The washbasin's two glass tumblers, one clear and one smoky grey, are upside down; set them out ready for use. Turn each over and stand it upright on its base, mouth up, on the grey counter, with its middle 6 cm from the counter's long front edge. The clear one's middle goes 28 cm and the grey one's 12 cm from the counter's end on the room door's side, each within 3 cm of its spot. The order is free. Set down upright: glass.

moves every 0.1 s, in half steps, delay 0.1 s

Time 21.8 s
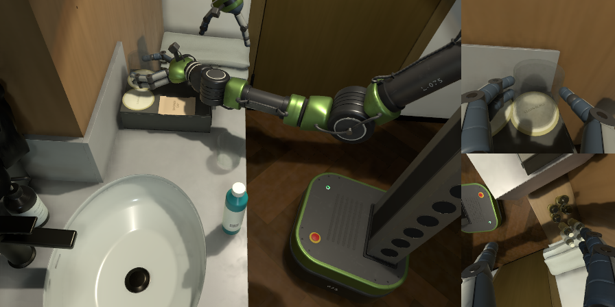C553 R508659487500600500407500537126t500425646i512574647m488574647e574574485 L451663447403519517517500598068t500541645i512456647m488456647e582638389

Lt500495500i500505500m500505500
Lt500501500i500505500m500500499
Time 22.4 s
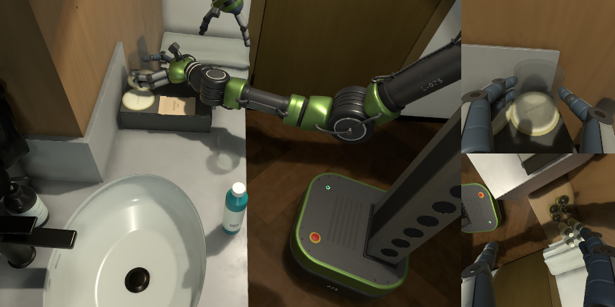C553 R508659487500600500407500537126t500425646i512574647m488574647e574574485 L451663447403519517517500598060t500538645i512461647m488460647e582638389

L504492499498502502500t500464487i500530493m500530493
L504480499t500465488m500531493
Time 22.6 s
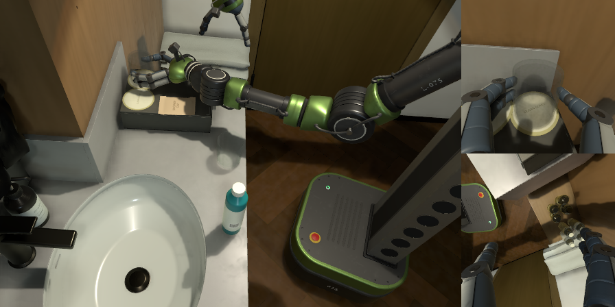C553 R508659487500600500407500537126t500425646i512574647m488574647e574574485 L451663447403519517517500598059t500536645i512461647m488459647e582638389

L504466499
L506452499498500500500
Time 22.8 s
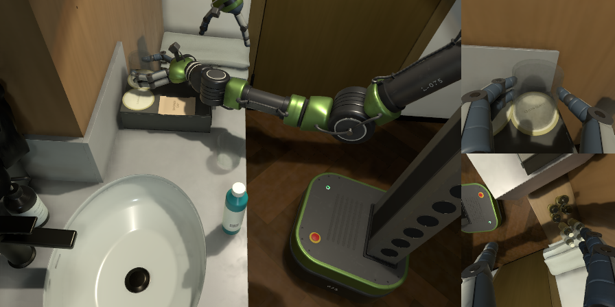C553 R508659487500600500407500537126t500425646i512574647m488574647e574574485 L451662447403519518518500598058t500536644i512460647m488459646e582639388

L512444500496500501500
L520444498486502503500
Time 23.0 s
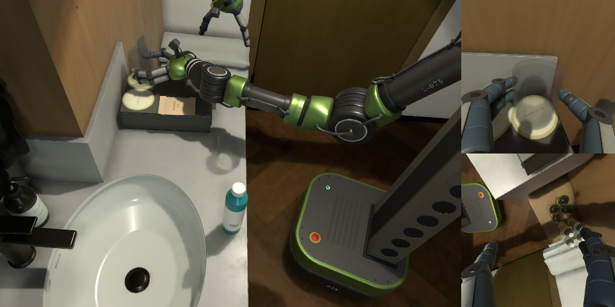C553 R508659487500600500407500537126t500425646i512574647m488574647e574574485 L451660446403519518518500598058t500536644i512460647m488459646e583639388

L532450496473506505500
L544464493453510509500
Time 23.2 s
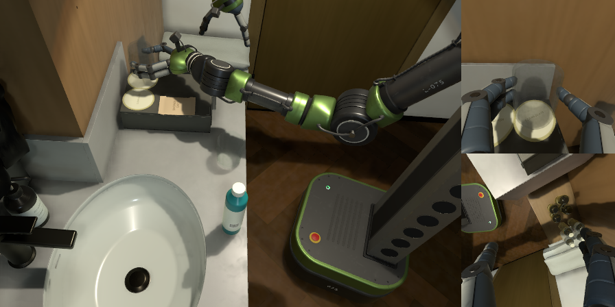C553 R508659487500600500407500537126t500425646i512574647m488574647e574574485 L453654446403519518519503598058t500536644i512460647m488459646e584640388

L553476489437512512500
L564490485424514515500
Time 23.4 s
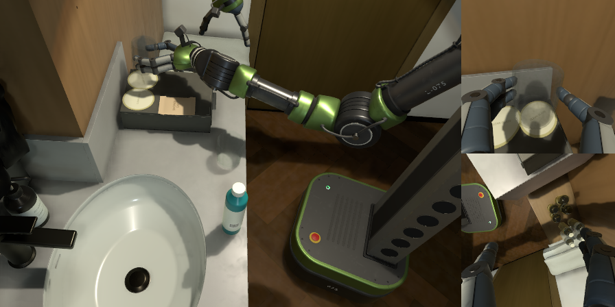C553 R508659487500600500407500537126t500425646i512574647m488574647e574574485 L456650446403519518521516596058t500536644i512460647m488459646e587641387

L572494482414516517500
L577498478408516520500
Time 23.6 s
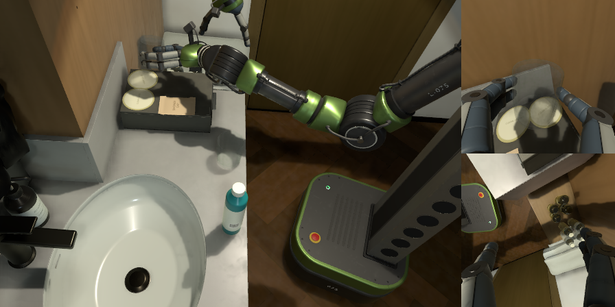C553 R508659487500600500407500537126t500425646i512574647m488574647e574574485 L461649445403518518524537589058t500536644i512460647m488459646e591643386

L583498477407516523500
L587500477407516525500
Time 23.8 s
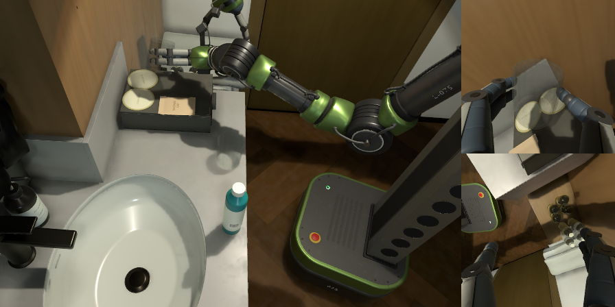C553 R508659487500600500407500537126t500425646i512574647m488574647e574574485 L468649443403518518526562574058t500536644i512460647m488459646e595644385

L589500476406514529500
L593500473406512531500
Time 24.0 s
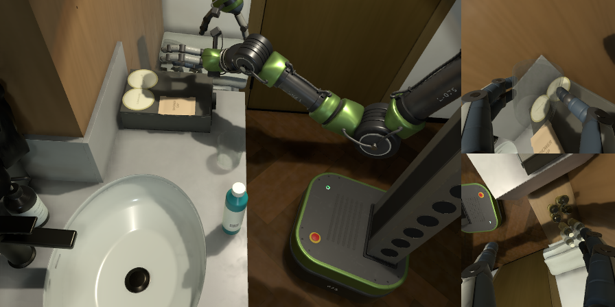C553 R508659487500600500407500537126t500425646i512574647m488574647e574574485 L475649441403516518524582552058t500536644i512461647m488460646e601646384

L597500473407510533500
L602500470407508535500
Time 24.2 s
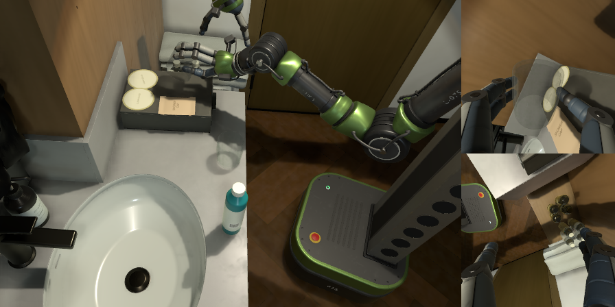C553 R509659487500600500407500537126t500425646i512574647m488574647e574574485 L483649438402512518517595526058t500536644i512461647m488460646e607648382

L604500469407508535500
L604502471407504535500
